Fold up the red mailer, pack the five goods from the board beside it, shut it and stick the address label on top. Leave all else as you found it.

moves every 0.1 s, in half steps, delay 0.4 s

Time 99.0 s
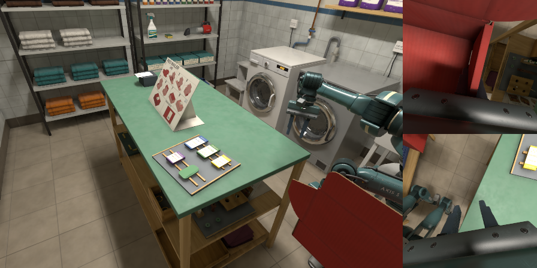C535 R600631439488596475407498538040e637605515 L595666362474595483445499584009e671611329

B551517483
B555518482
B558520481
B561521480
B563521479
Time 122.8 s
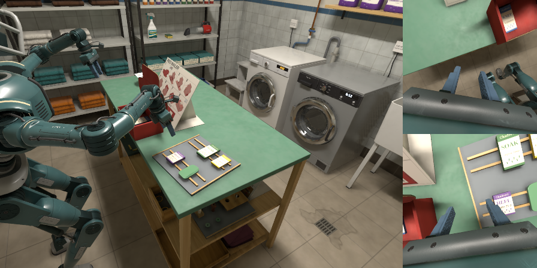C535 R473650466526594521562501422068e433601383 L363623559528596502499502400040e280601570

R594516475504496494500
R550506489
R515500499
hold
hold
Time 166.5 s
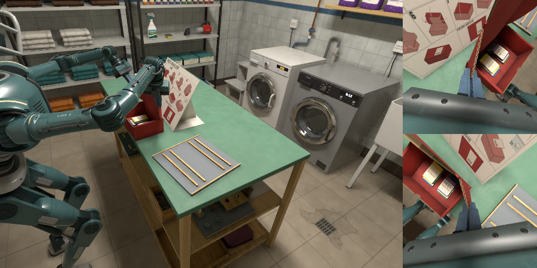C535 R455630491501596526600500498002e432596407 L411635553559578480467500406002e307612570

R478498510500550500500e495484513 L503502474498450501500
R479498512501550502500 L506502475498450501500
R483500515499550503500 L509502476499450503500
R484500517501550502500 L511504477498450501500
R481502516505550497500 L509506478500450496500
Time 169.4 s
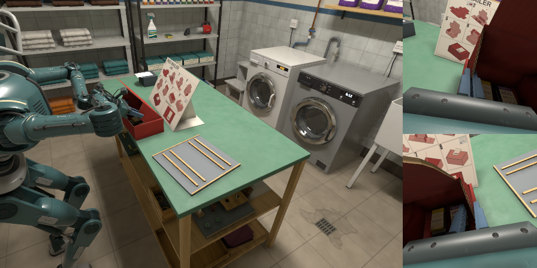C535 R433643490567559545553503415018e432597401 L405648534578523558560497420002e323620564

hold
hold
R490492494
R471476481
R466462470493494499500
R474454464482482500500
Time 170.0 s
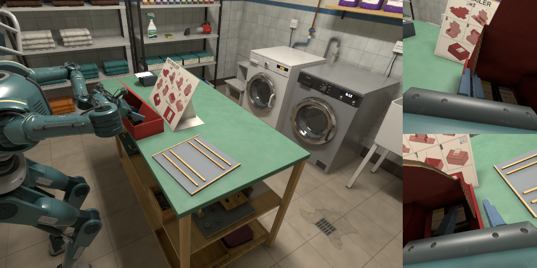C535 R433643490567559545554504416055e433597400 L405648534578522558560497420002e323620564

R491454458469470499500
R505456455460460499500e482458425
R514458460455454499500e479462428
R518456467453452500500
R518452482453450500500
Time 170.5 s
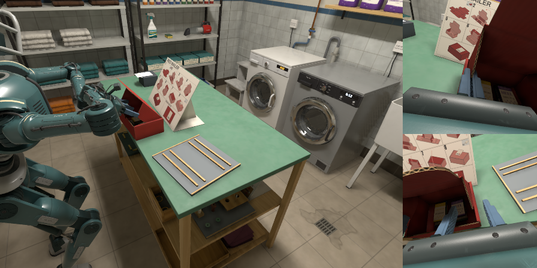C535 R428636484564562545558499419055e432592396 L405648534578522558560497420002e323620564

R518448500456448501500
R517446516458446500500
R517442525458446500500
R516442530458448500500
R515442533458446500500
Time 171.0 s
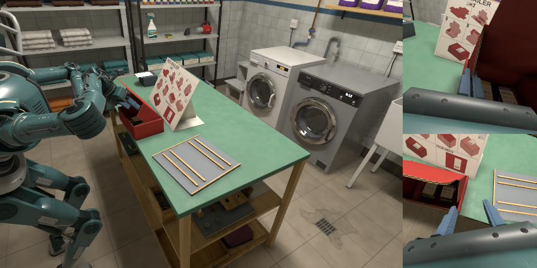C535 R431624475546579540585473455055e427583381 L405648534578522558560497420002e322620564

R511450546462446500500
R503464567469450504500e482470602
R495482582475454503500
R487494588481460502500
R480514574488472503500
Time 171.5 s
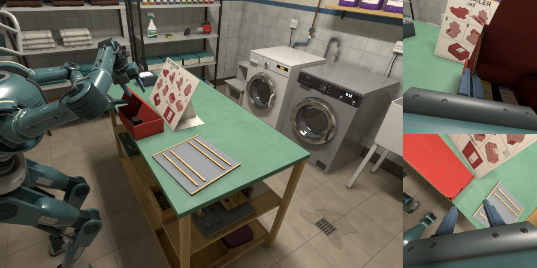C535 R435609481529593524594468513055e426575395 L405648534578522558560497420002e322620564

R474532552494486501500
R468542526
R462542500
R465544483e513506476
R470548479
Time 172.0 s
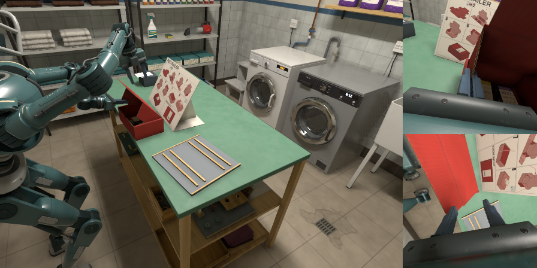C535 R433605501517598512582479554055e421572422 L405648534578522558560497420002e322620564

R479554483
R490564494
R503566501
R512566507
R523560516
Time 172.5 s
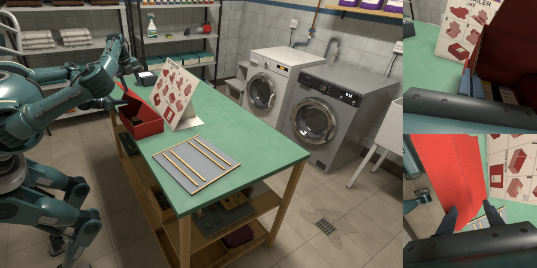C535 R424616502518598512580478555055e423574421 L405648534578522558560497420002e322620564

R534550524e503524516
R543538530e498518523
R552526535e495516527
R545512529
hold
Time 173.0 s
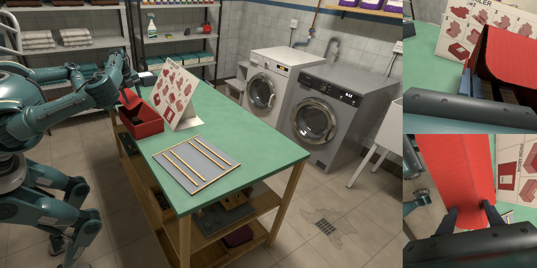C535 R424631502517598512580479556056e426582421 L405648534578523558560497420002e322620564

R509502505
hold
hold
R493502494498500501492
R481502487497500504500
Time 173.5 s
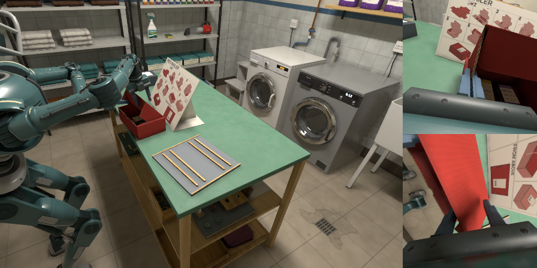C535 R434636508516598511581480556056e425585426 L405648535577523559561498421002e323620563

R476500483498500505500
R477498484498500505500
R486498489497502504500
hold
hold
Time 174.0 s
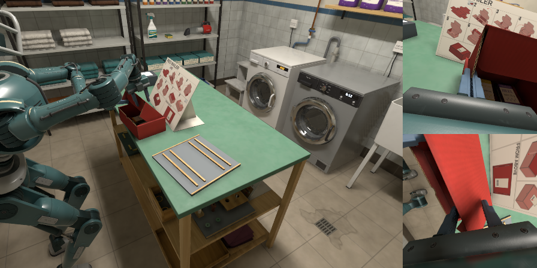C535 R432637507516598511581481556050e425585426 L405648535577523559561498421002e323620563

hold
hold
hold
R498502501
hold
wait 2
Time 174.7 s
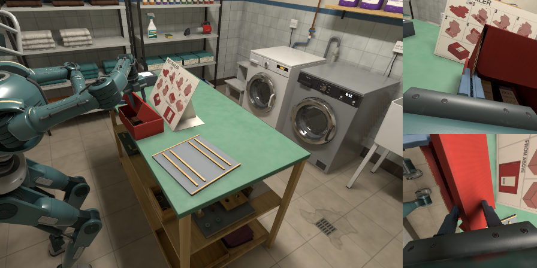C535 R428636505513599509581484556049e426585424 L405648534578523558560497420002e322620564

L497500499498498501516
L494500496
L485496487
L475492481e503494501
L466490474
L463492478497502504500
L465508506486506527500
R500502500502500499500 L469526533475508545500e431464531
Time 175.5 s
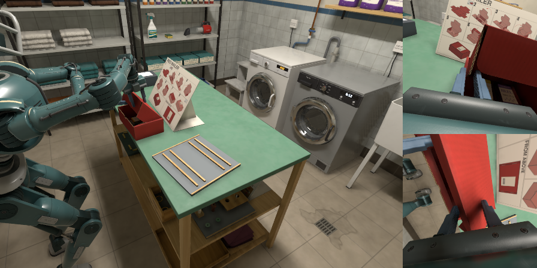C535 R428636505513599509581484556049e426585424 L404648533578524558560497420018e322620564

R496508497504500494500 L485536534480506536500e446476521
R494512496506500490500 L503538521490504516500e475498508
L510528511
hold
R500504500500500500500
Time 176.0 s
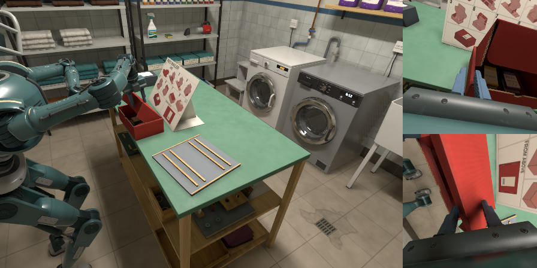C535 R428637505514599510581483556049e426585424 L394650534573546551558500418018e315616567

hold
hold
hold
R494518496508500485500
R487532491519500471500
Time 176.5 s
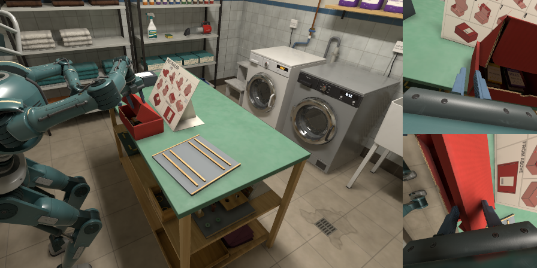C535 R427638504518597513580478555049e426585422 L395652535573548549556499417018e312616568

R486542489524500466500
R487542491522500467500e505498482
R490538494516500477500
R491530495508500489500
R494522496494500510500 L503514505
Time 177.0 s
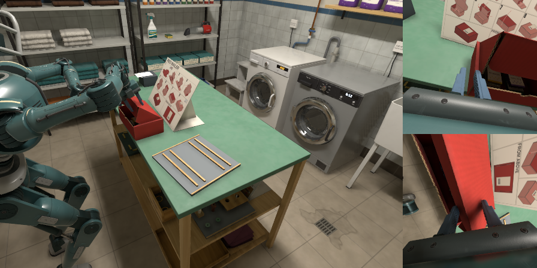C535 R426641503529594519577465553049e427584419 L395652535573548549556499417018e311616568

R494516496483500526500 L502510508
R494512496478498533500 L498502510
R496512497476498534500 L495494513501500506500
R499512498477500531500 L491486518510508511500
R496512497477500531500 L491480518518518514500
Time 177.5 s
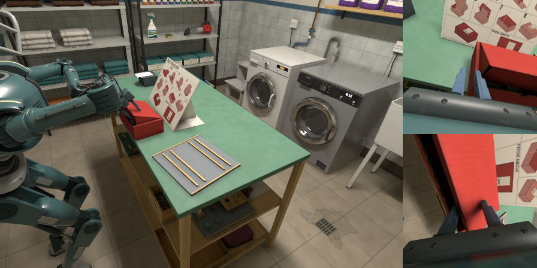C535 R422649501540587528572451549049e428586417 L395652535573548549556499417018e311616568

R496512497478500533500 L488480517521524517500
R499512498478500533500 L487482515524526517500
R500514500481500529500e494516525 L487482515524526517500
R500516500484500523500 L488482517522524518500
R500520500489500514500 L486482518522524518500e459470502
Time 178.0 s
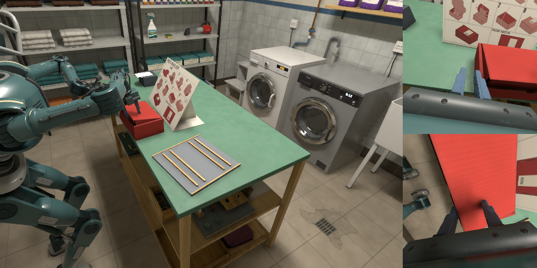C535 R421651500514599509581483556050e428589420 L393649538573551546548510413018e307612570

R500524500 L487482515520524515500e462472498
R500520500 L492488511513516509500
L497496504
hold
R501502502500500500500 L501502502500500500500
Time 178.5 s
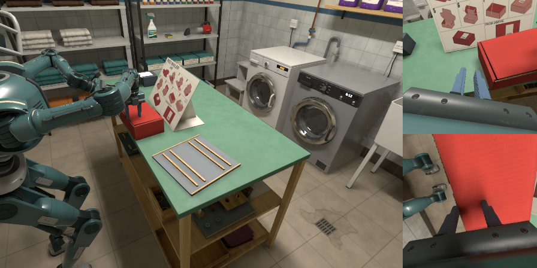C535 R421653499496600497582505557048e427593426 L390645542574553541526533409018e296605571

L501500502
hold
hold
hold
hold
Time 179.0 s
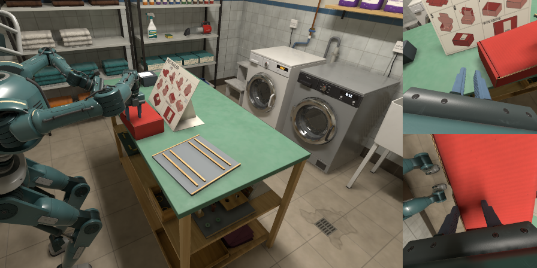C535 R421655499496600497582505557048e427594426 L388643543575554539518540410018e292603571

R502508499499500503500
R502514499500500504500
L500502500499498503500
hold
R502514499 L503502501500500500500
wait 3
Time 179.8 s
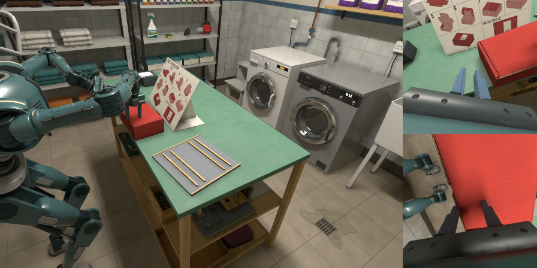C535 R421655500495600497582506557048e427594426 L388643543575554539518539410018e292602571

hold
hold
L504502503
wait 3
R504478498497500504493 L502500504500500500510
R505446497497504504500 L501500515504500503500
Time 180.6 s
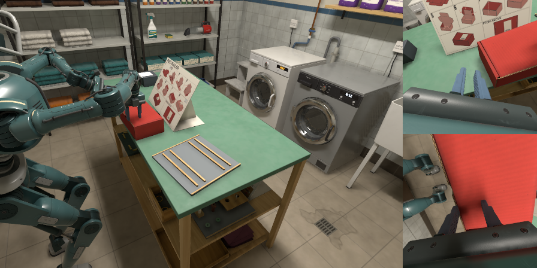C535 R421655500495600497582506557047e427594426 L389643543575554539518540410018e292603571

R517438499498522501500 L494496556516502506500
R529454495499538498500 L487492597529504510500
R539474494499548498500e498480492 L485490622537504513500
R542486495499550498500 L487490630540504514500
R541490494499550498500 L485490631540506514500e449496491
R541492494500550496500 L483488632538506515500
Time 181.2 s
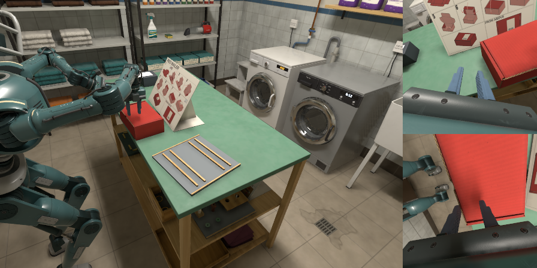C535 R422648499494600497584507554040e427591425 L389643546574554540517542411028e289603571

R543492493500552496500 L485486631540504514500
R541492494499552498500 L487490630540504514500
R541492494499550498500e499490498 L485490631540504514500
R541492494499550498500 L484488629540504514500
R541492494500550496500 L486488629540504514500
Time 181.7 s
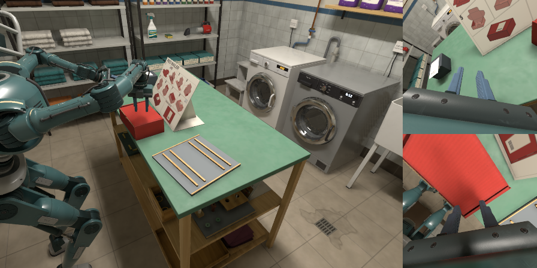C535 R433642497495600498600505508040e427588423 L385640583570545555505574433028e275602570

R541492494500550496500 L486490629540504514500
R541492494499550498500 L488486628540504514500
R539492493499548498500 L488488619537504513500
R524496495499530498500 L493492574522504509500
L499498525508502503500e509494500
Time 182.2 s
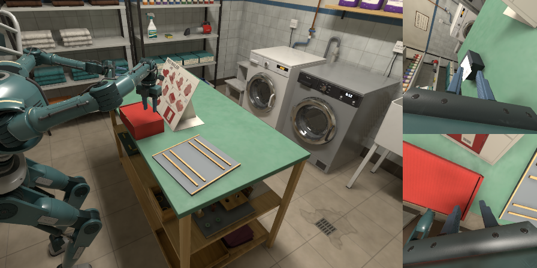C535 R444640496497600500592502461040e427586423 L381637618567532567492593464028e272603569

Re498494501 L502498499e504494500
hold
hold
R500502500500500500500 L506534508500500500496
L512564516
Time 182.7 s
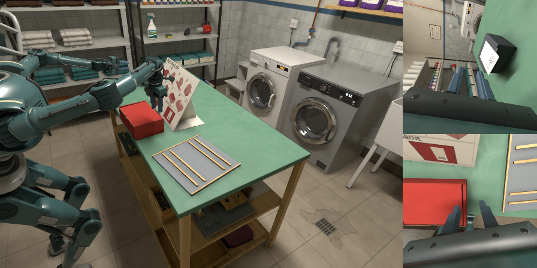C535 R452638494499600500575500434040e426587424 L378635642567521571482598489028e277604570

L515580522
L516574524
L516558524
L520540524
L520522524500498500500
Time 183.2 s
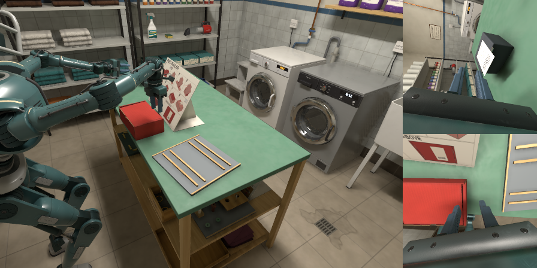C535 R452638494499600500575500434040e426586423 L380642643567520571482598489024e280608571

L521514521
L522508523
L519506522
L511502515
hold
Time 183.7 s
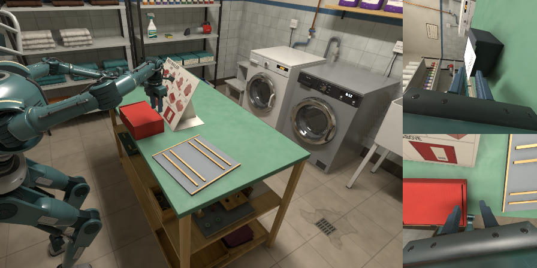C535 R452638494499600500575500434040e426586423 L385655650567520571482598489024e290617571

hold
hold
L500500500
hold
hold
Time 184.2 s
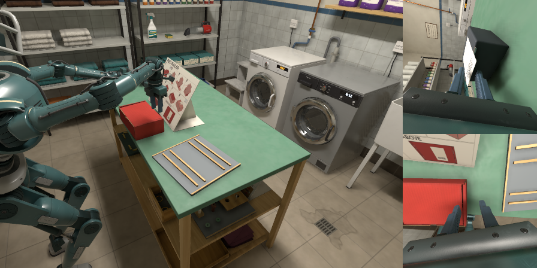C535 R452638494499600500575500434040e426586423 L389656654567520572482598489024e297620570

L499500498
hold
hold
hold
L500500500500500500476
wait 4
R501500502
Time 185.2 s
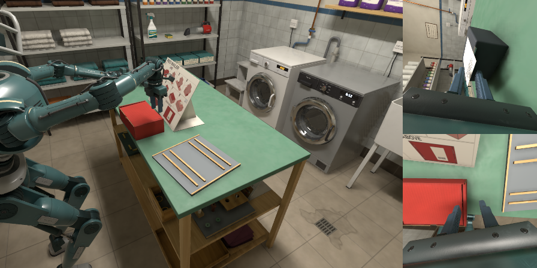C535 R452638494499600500575500434040e426586423 L388656654567520572482598489022e297620570

hold
hold
hold
L501494502
L504478503
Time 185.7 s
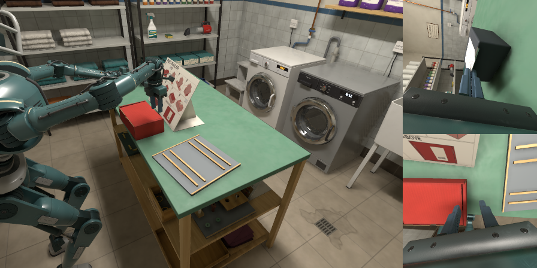C535 R452638494499600500575500434040e426586424 L388655654567519572483598490000e296620570

L506464504
L506462504
L504464503
L504462503
L504454503e501458502
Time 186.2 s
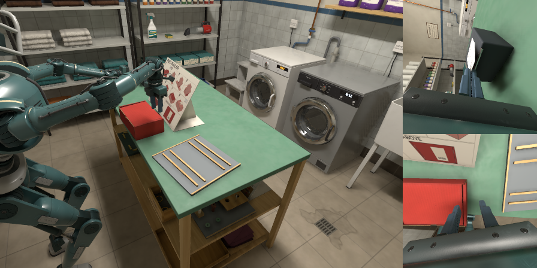C535 R452638495499600500575500434040e426586424 L389652654567520572482598489000e296618571

Re500502500 L503446501e501452502
L501440497e496452500
L504440489e495450498
L509452458
L517470423
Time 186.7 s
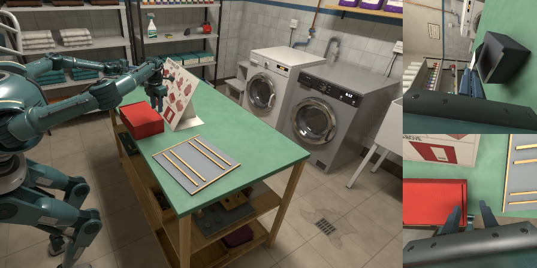C535 R452638495499600500575500434040e426586424 L390641655567520572482598489000e297609571

L519488400
L524498391
L524502389500498500500
L526502388
L525502386
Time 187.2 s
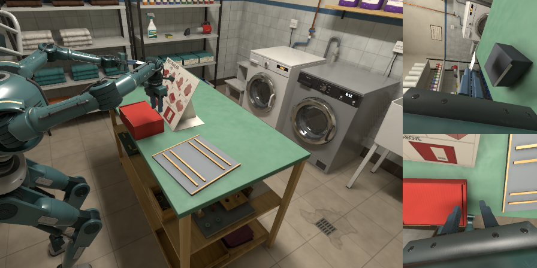C535 R452638494499600500575500434040e426586424 L392629643567520572482598489000e293597571

L525502386
L526502388500498500500
L526504388e543490497
L525502386e553488495
L524502387e560490491
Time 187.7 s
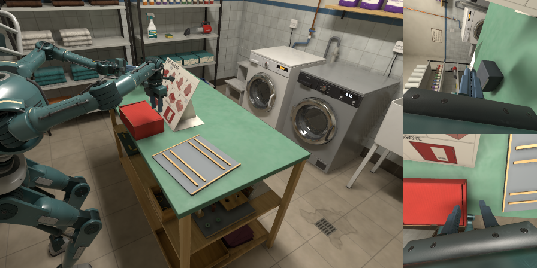C535 R452638494499600500575500434040e426586424 L398629613566520572482598489000e290595571

L524504389500498500500e567490488
L526504388
L526502388
L524502389
L523502390500498500500e589496464
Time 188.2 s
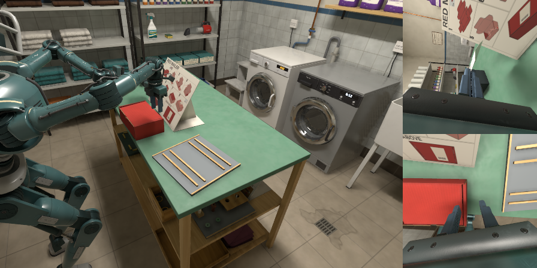C535 R452638494499600500575500434040e426586424 L404630583565520573483598489000e302593569

L524502387e592492456
L524502387e593490445
L523504390e590498437
L524502389500498500500e587506432
L524502389e581514428
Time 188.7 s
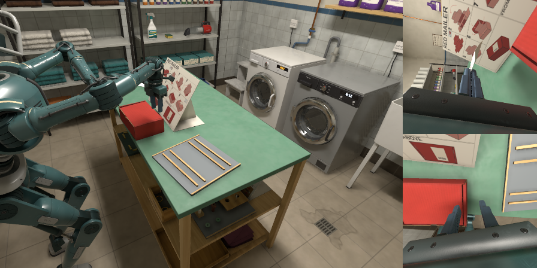C535 R452638495499600500575500434040e426586424 L411631553564520574483598488000e324592563

L524502389e576516422
L522504397e564506421
L513500434500500500500e540496444
L504500476
hold
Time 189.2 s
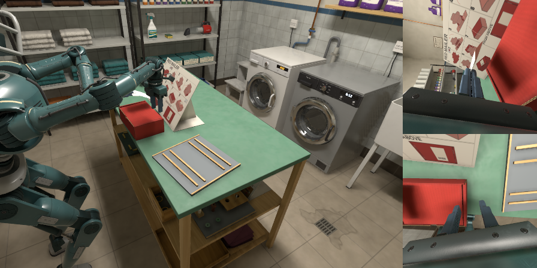C535 R452638494499600500575500434040e426586424 L417631523563520575483598488000e347592545

hold
hold
hold
L500522500e505500491
L500544500e510504484
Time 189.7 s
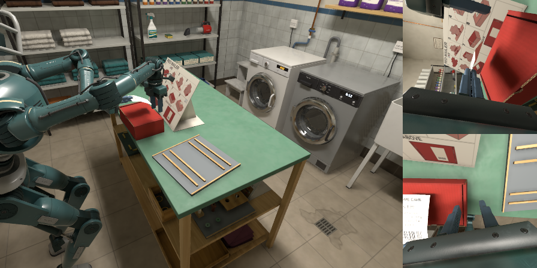C535 R452638495499600500575500434040e426586424 L419631511563520575483598488000e356593534

L499550498e512512483
R498500501 L497544499
R495500503 L496536497500500500500
R495498503 L496528497
R495498503 L496522495502500499500
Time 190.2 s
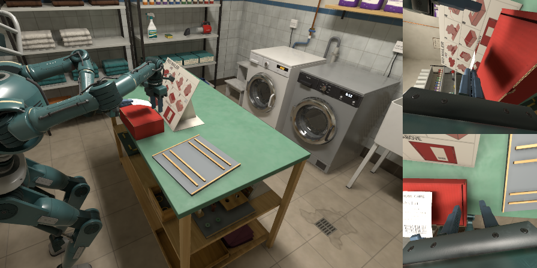C535 R452638494499600500575500434040e426586424 L419637511563520575483598488000e357593532

R495500503 L494522496
R495500503 L494522496501500497500
R495500503 L496522497
R494500501 L496520497501500497500
R494500501 L496518497
